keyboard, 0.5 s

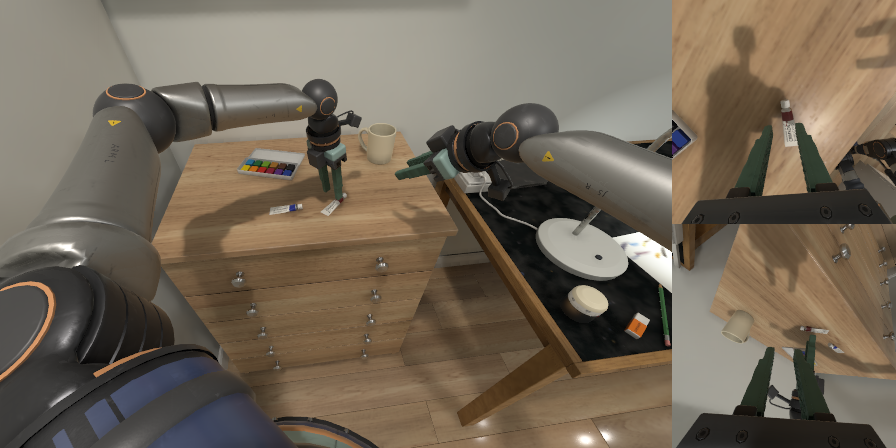R 139 317 462, -37 66 65, -70 26 -67, 26. L -9 434 540, 10 99 9, 71 -1 -70, 31. Camera 480, 0 71 70, 100 0 0

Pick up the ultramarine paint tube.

L> a88 r11 s16 i4 e33 l9 z7
